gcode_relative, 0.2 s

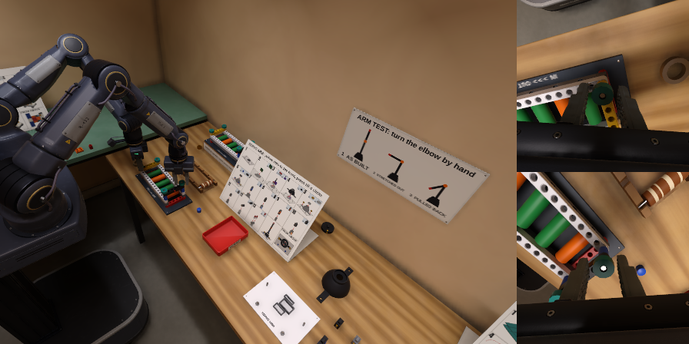R 518 -123 108, 0 -1 -100, 81 -59 0, 34. L 437 100 84, 0 0 -100, 34 94 0, 34. Base. Camera 134 -922 930, 55 52 -65, 74 -66 10

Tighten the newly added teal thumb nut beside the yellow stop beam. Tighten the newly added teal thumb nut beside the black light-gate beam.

T1 G91 G1 X-0.1 Y0.1 Z0.5 A0.0 B0.0 C22.5 S33.7
T2 G91 G1 X0.1 Y0.7 Z0.4 A0.0 B0.1 C20.3 S34.4
